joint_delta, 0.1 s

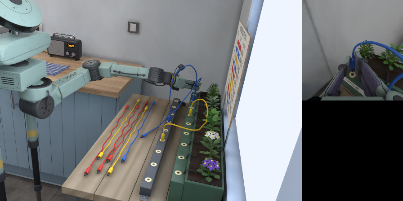R joints -73 102 82 92 -36 -57 110, 910 356 140, 82 51 -26, 53 -85 0, 11. Torso joints 573. Base. Camera 849 -1045 628, -11 91 -40, 98 16 10

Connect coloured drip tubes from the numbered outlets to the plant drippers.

R499495503505508499495489
